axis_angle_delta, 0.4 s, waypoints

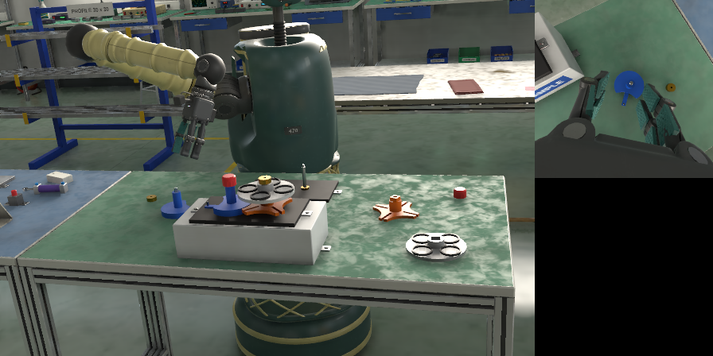R 615 -354 180, 25 -40 -88, -92 -38 -10, 56. Base. Camera 2404 -279 721, -94 7 -34, 11 99 -9

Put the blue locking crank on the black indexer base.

position: 0.7 -5.0 -3.1; rotation: 0.64 0.75 -0.17 10.6
base: 0.0 0.0 0.0
